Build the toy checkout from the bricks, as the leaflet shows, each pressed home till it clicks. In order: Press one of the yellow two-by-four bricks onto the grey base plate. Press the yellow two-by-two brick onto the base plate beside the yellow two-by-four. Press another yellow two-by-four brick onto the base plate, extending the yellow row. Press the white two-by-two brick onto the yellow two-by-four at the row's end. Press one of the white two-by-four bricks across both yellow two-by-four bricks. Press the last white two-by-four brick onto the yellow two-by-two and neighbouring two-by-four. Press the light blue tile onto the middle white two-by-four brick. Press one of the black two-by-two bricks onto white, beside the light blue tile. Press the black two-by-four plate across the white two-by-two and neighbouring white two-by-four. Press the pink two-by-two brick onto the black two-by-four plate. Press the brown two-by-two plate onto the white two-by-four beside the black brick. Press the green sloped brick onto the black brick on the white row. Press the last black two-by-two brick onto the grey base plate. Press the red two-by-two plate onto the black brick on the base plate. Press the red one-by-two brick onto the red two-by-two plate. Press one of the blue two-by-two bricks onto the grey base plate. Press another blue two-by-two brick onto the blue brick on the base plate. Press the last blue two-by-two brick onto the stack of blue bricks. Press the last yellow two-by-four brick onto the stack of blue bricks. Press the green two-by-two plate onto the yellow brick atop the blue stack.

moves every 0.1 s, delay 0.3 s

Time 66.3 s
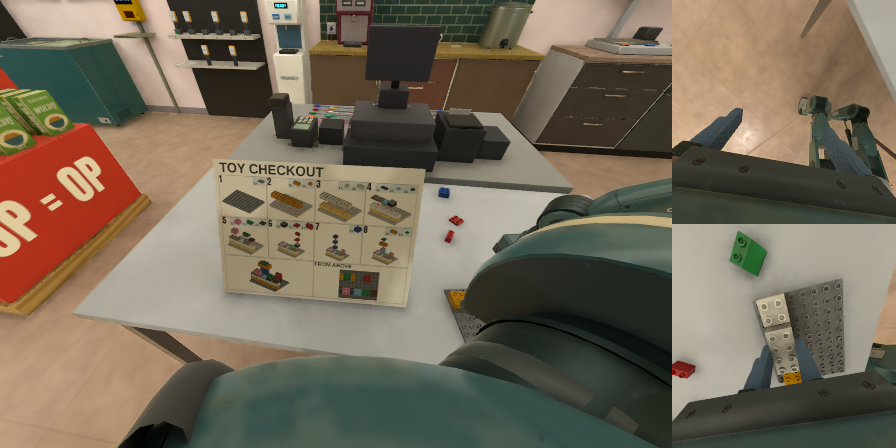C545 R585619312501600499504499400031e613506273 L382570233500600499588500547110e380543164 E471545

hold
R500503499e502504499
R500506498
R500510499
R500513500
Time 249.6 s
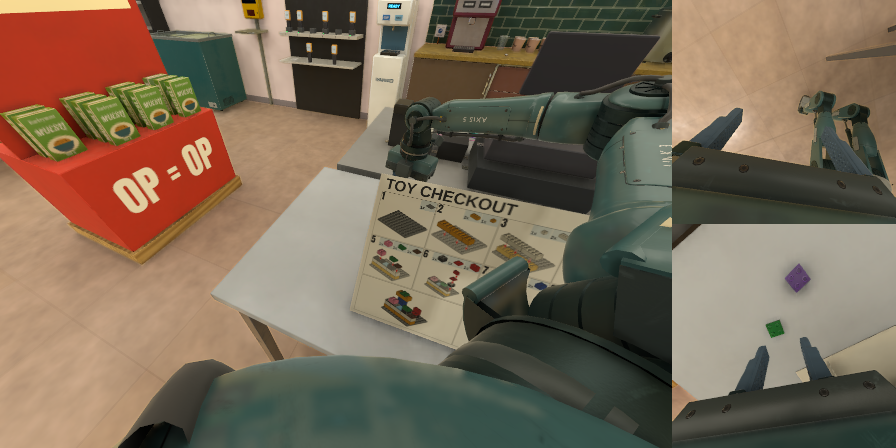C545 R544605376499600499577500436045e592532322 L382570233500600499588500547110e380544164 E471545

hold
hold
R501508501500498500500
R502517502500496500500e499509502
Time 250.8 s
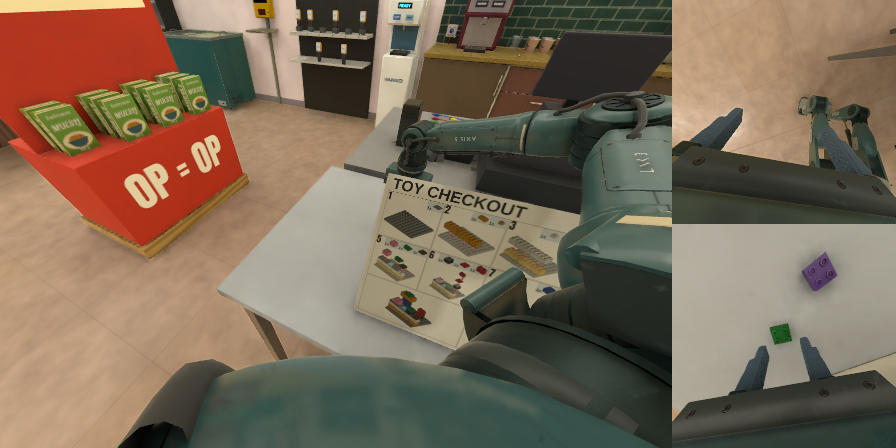C545 R545618377499600499581500441045e591537324 L382570233500600499588500547110e379544164 E471545

R499506501500499500500
R498513502
R498519502
R498521502500499499500
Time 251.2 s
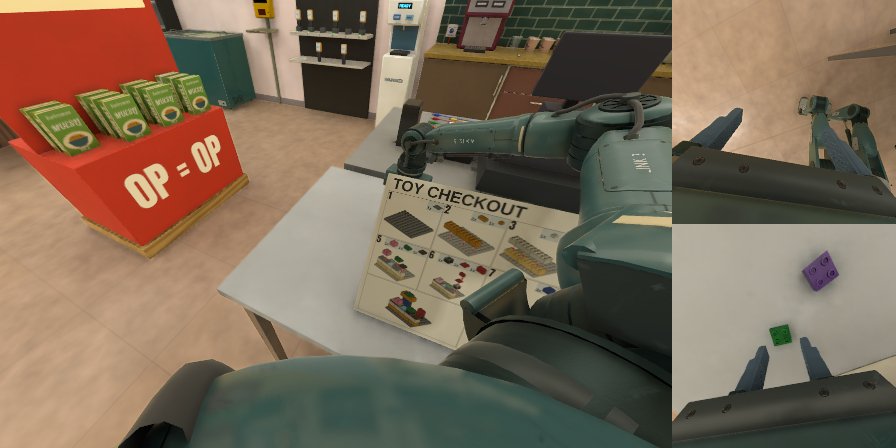C545 R545619377499600499581500441045e590537324 L382570233500600499588500547110e379544164 E471545

R499517501
R499511500
R500505500
hold
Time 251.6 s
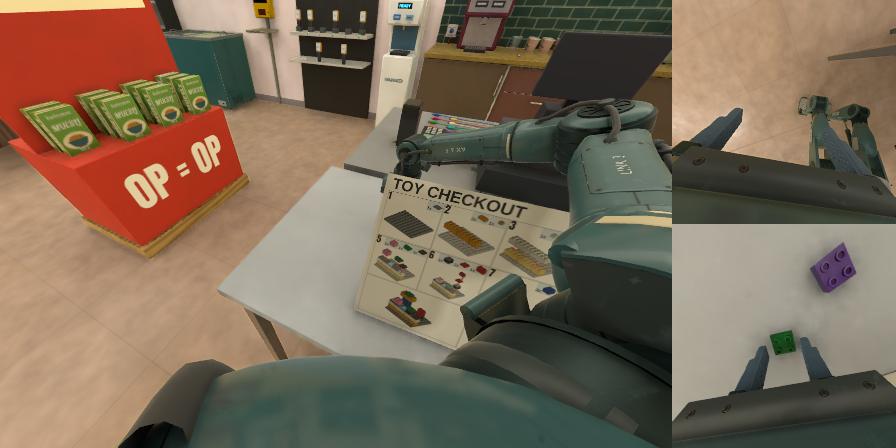C545 R544626378500600499581499442045e588539326 L382570233500600499588500547110e379544164 E471545

hold
R500500500500500500460
R500500500500500500460
R500500500500500500460
R500500500500500500466
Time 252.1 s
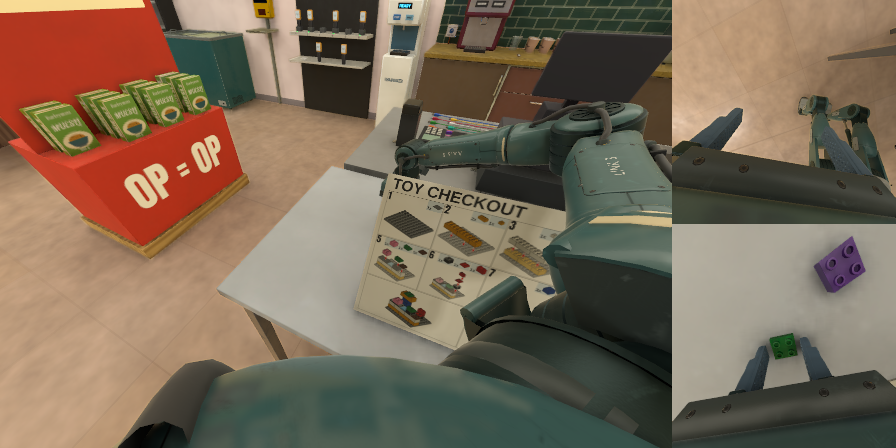C545 R544628378500600499581499442045e587540327 L382570233500600499588500547110e379544164 E471545

hold
hold
hold
hold
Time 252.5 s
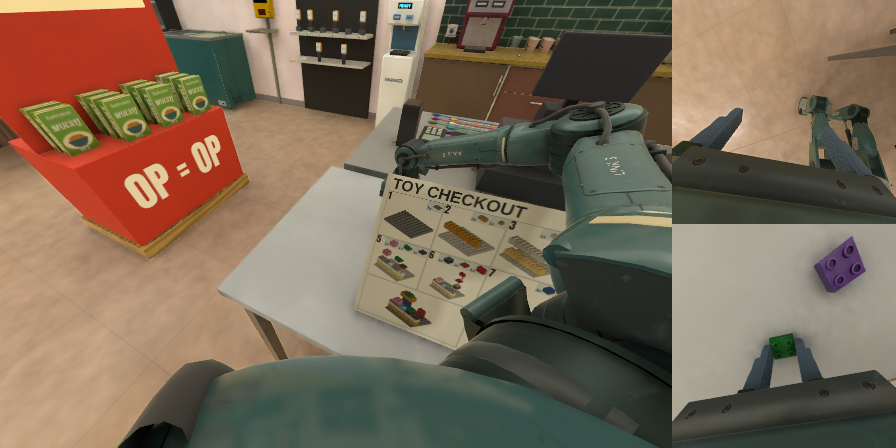C545 R544628378500600499582499442031e587540327 L382570233500600499588500547110e379544164 E471545

R500493500
R500484500500501500500
R501470500500503500500
R501461500500506500500
R500459499500507500500
R500464499500507500500
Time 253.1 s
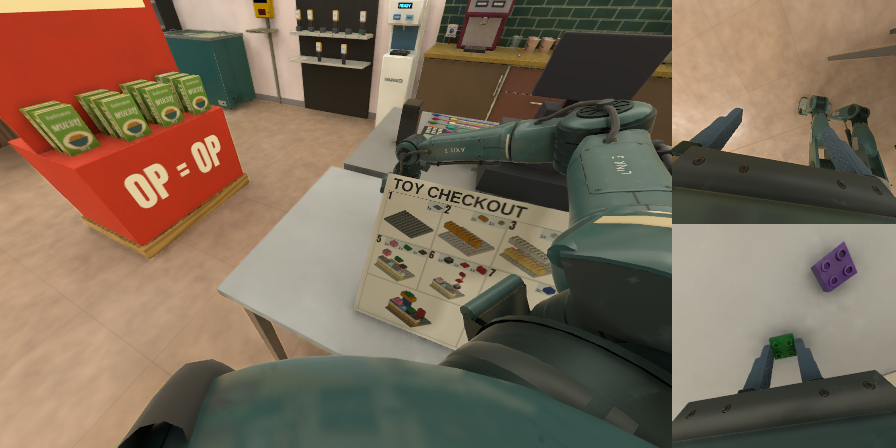C545 R544624378500600499581499441031e588539326 L382570233500600499588500547110e379544164 E471545

R500473500500507500500e503491497
R500483500500506500500e501491498
R500492500500504500500e500497500
hold
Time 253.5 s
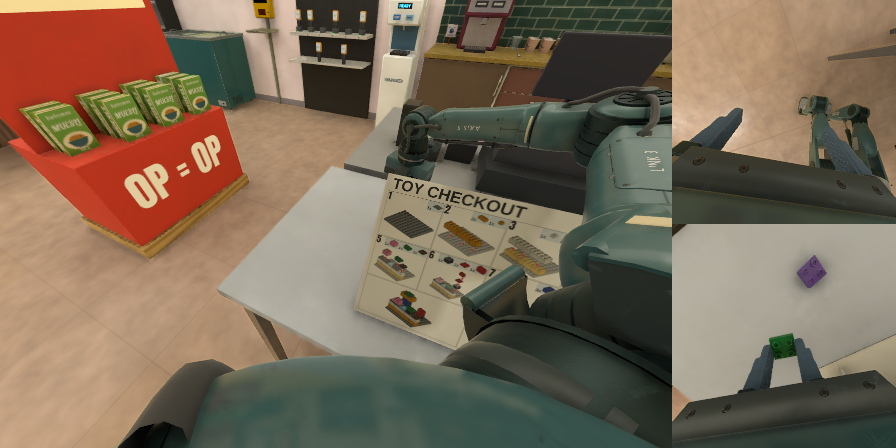C545 R545608378500600500575500434031e591535323 L382570233500600499588500547110e379544164 E471545

hold
hold
B500500499
B498498491
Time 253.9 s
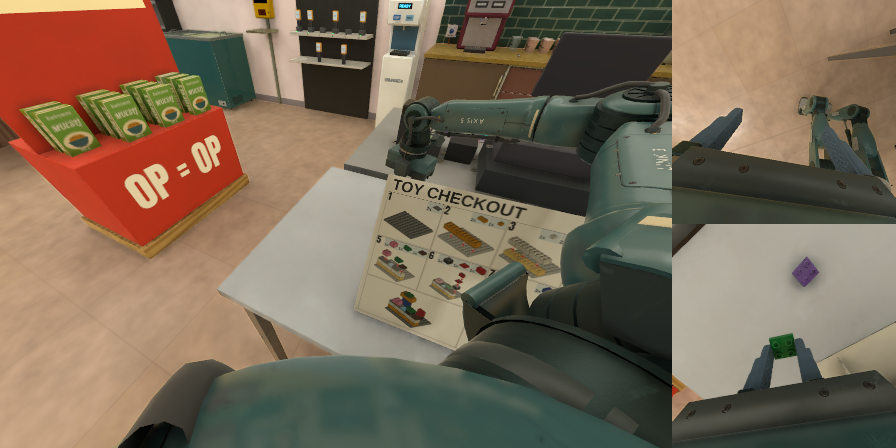C545 R545605378500600499571499430031e592534323 L382570233500600499588500547110e380544164 E471545

B494496476
B490493458
B486491444
B484489434
B483489431
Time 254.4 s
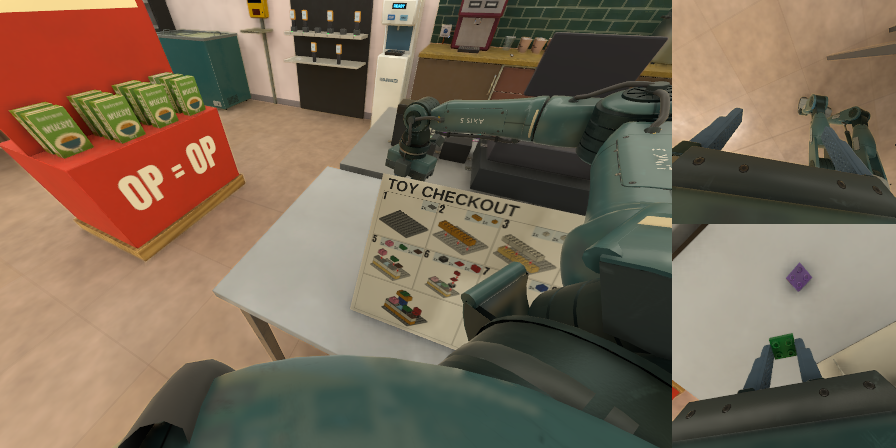C545 R545605378501600499571499430031e592534323 L382571233500600499588500547110e380544164 E471545

B483489432
B485490439
B488492451
B492495466
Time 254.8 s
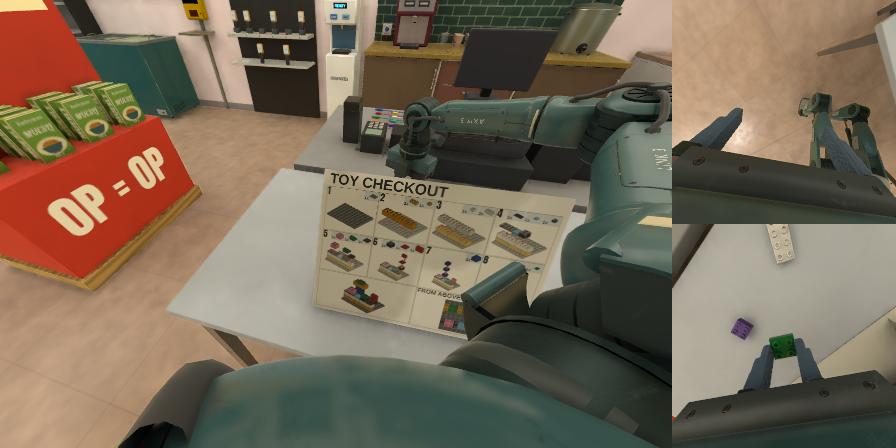C545 R545605378500600499571500430031e592534323 L382570233500600499588500547110e379544164 E471545

B496498483
B498498489
B497495481
B494491463
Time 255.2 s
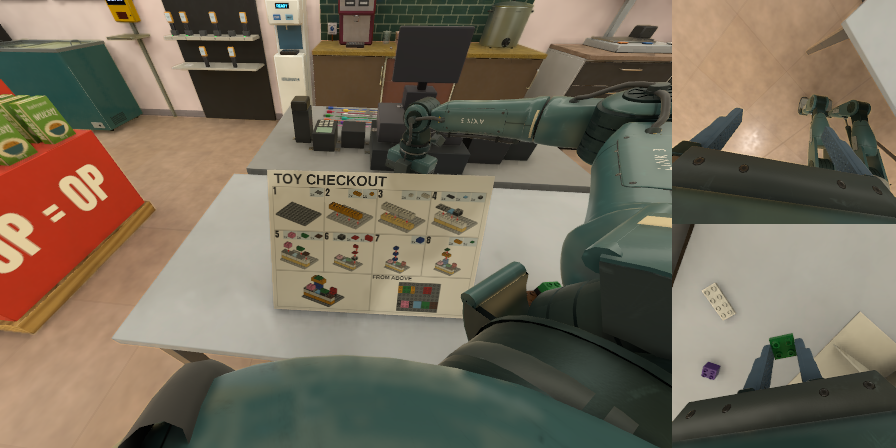C545 R544605378500600499571500430031e592534322 L382570233500600499588501547110e379544164 E471545

B491487447
B489484435
B488483430
B488484431
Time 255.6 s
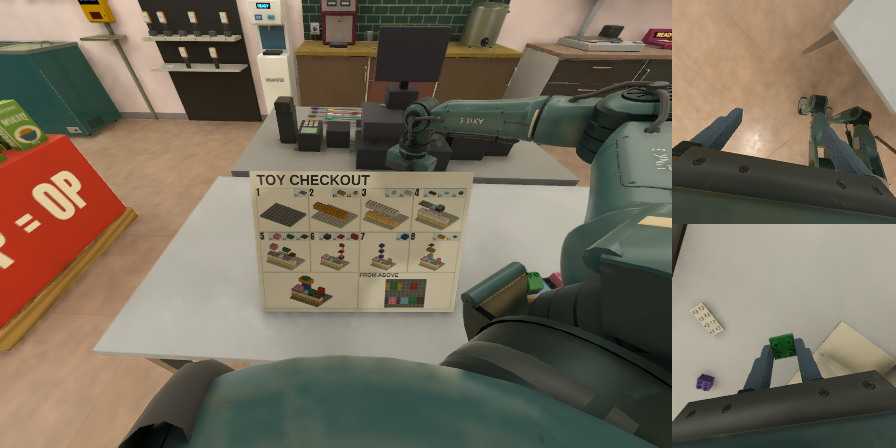C545 R545605378501600499571499430031e592534323 L382571233500600499588500547110e380544164 E471545

B489485438
B491487448
B494491462
B497496480
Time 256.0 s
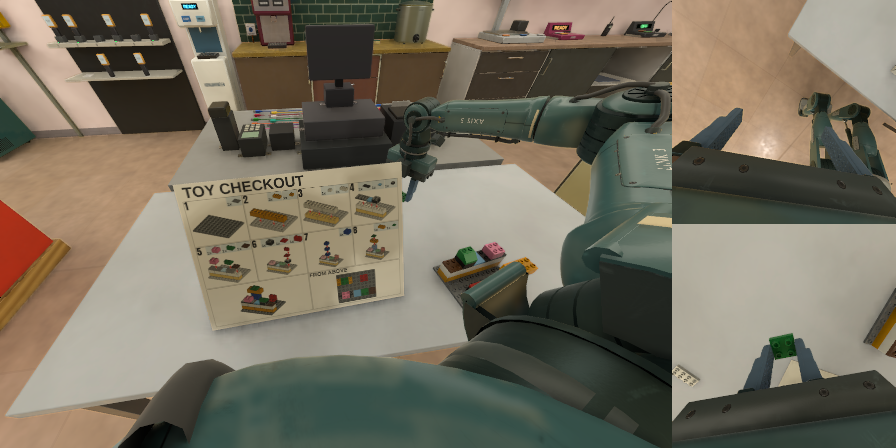C545 R545606378500600499571500430031e592534322 L382570233500600499588500547110e379544164 E471545

hold
hold
hold
hold
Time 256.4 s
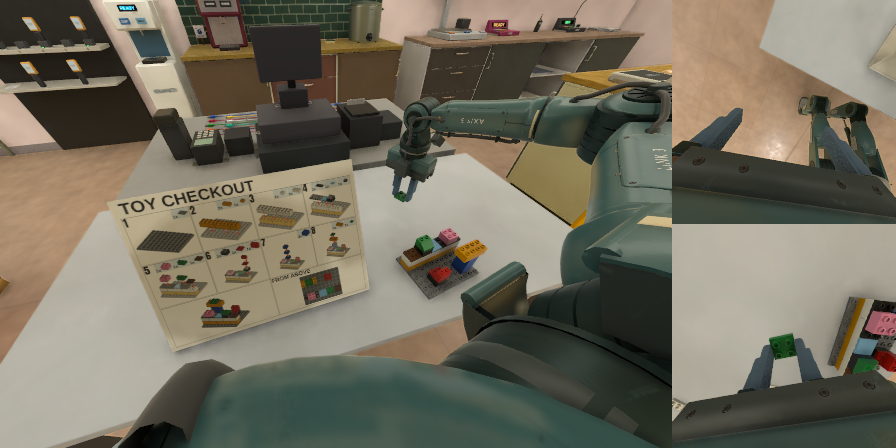C545 R544606378500600499571500430031e591534322 L382570233500600499588501547110e379544164 E471545

hold
hold
R505499492500503500500
R512498483500506500500
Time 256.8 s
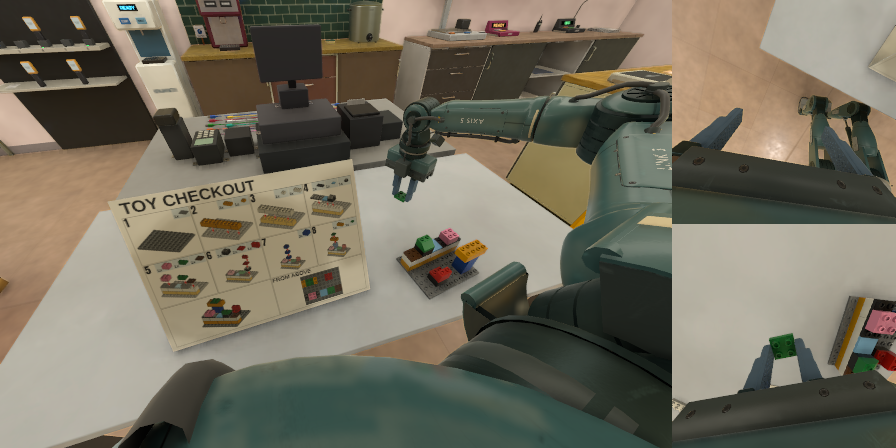C545 R545605378500600499571499430031e592534323 L382570233500600499588500547110e379544164 E471545

R522495472500508500500
R528494463500508500500
R532494457499508500500
R533494455499508500500
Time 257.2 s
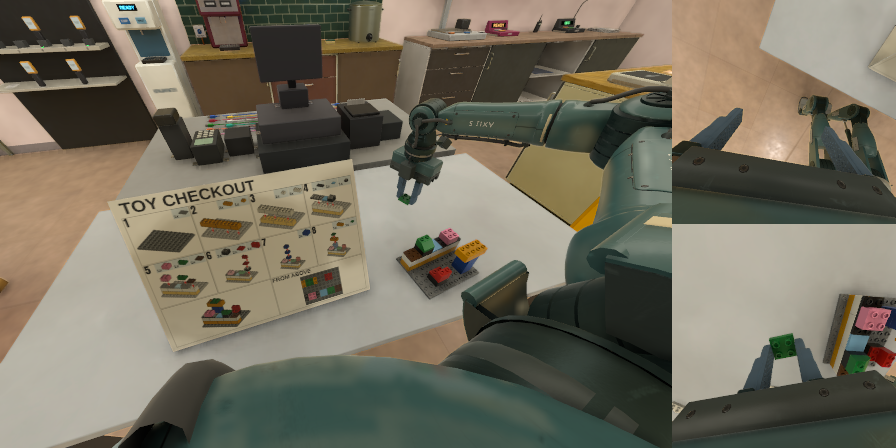C545 R548605373500600500568500426031e595535320 L382570233500600499588500547110e380544164 E471545

R534494455499508500500
R533495455499508499500
R530498459499508499500e520527452
R526501464499508500500
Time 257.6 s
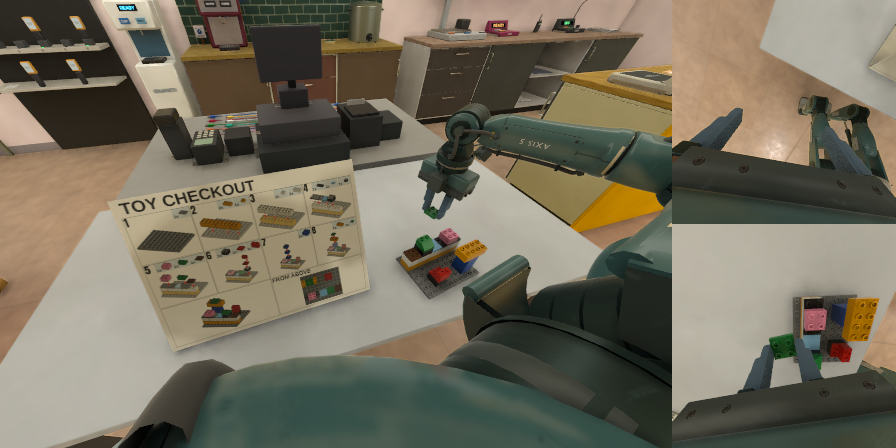C545 R561602355500600500558500419031e610542303 L382570233500600499588500547110e380544164 E471545

R521506472499508500500
R516510479499507499500
R509512489
R503511496500502500500
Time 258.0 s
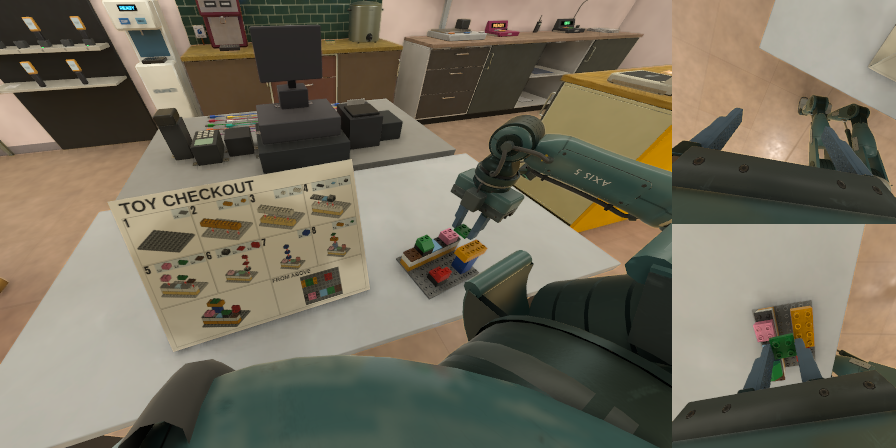C545 R572601339500600499549500413031e619553283 L382570233500600499588500547110e380544164 E471545

R500507500
hold
hold
hold
